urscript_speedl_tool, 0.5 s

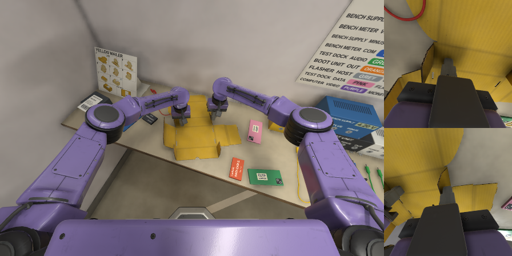R 115 629 496, -8 100 0, 99 8 6, 0. L -56 671 487, 1 100 0, 100 -1 7, 0. Base. Head 0 56. Camera 686, 0 83 56, 100 0 0

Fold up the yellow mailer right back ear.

speedl(in_tool([0.000, -0.039, 0.084, -0.08, -0.01, 0.00]), a=5) # right
rq_move(254) # right
speedl(in_tool([0.000, 0.000, 0.000, 0.00, 0.00, 0.00]), a=5) # left
rq_move(255) # left
set_base([0.000, 0.000, 0.000])
set_head([0.00, 0.00])
